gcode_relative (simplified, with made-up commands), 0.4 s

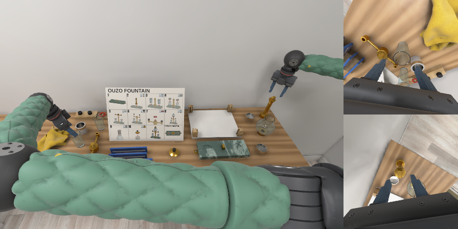R 787 -83 205, 0 -1 -100, -66 -75 1, 52. L 463 1014 131, 18 -18 -97, 71 71 0, 78. Base. Camera -89 486 816, 72 3 -69, 7 -100 2

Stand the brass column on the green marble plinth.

T1 G91 G1 X3.2 Y-1.9 Z-9.1 A0.4 B-0.1 C-12.7 S51.9
